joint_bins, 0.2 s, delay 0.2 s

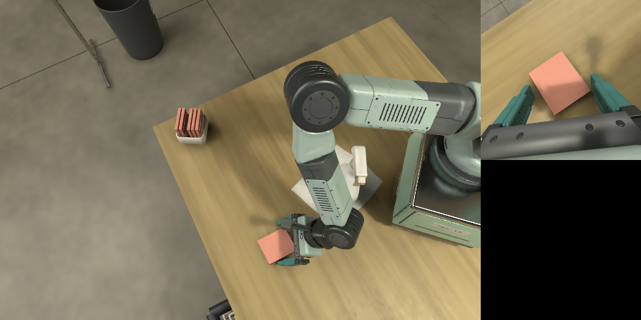R joints -12 71 36 129 34 -63 145, 340 249 22, 55 20 -81, 34 -94 0, 94. Camera 300 418 1035, 21 -33 -92, -94 -33 -10

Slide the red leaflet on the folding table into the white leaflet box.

115 138 128 125 120 104 136 255
